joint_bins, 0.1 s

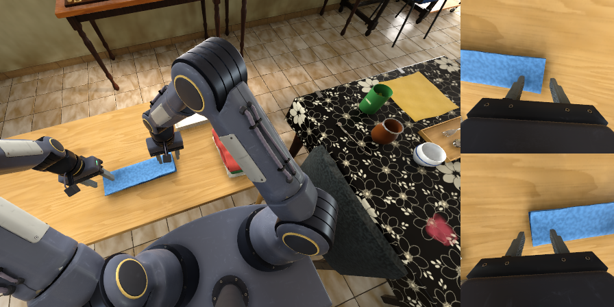R joints -41 61 -15 91 5 36 26, 443 79 45, 0 14 -99, -4 99 14, 52. L joints 12 36 -12 105 -8 35 -13, 431 317 45, 1 -13 -99, -5 99 -13, 53. Torso joints 510. Base. Camera 35 -20 726, 45 -16 -88, -33 -94 0

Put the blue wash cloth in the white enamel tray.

129 130 128 128 128 126 128 121 129 130 128 128 128 126 128 122 128 128 128 128
